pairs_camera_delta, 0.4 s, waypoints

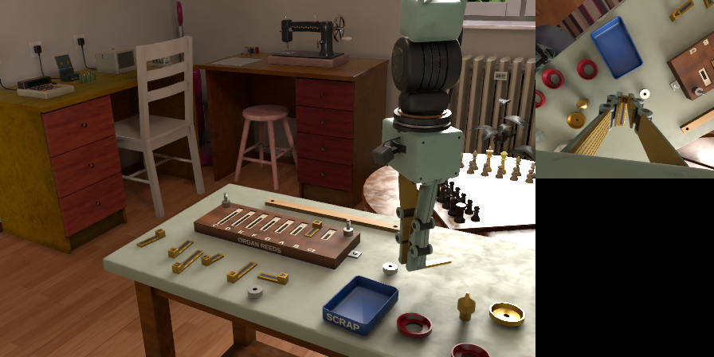R 258 135 969, 4 93 37, -28 -35 90, 15. Base. Camera 1326, -4 -93 -37

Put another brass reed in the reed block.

position x=-70 y=-33 z=+62 rotation rx=+1.0 ry=+29.4 rz=+11.9 grip=-7 | base forward=+0 left=+0 turn_left=+0.0
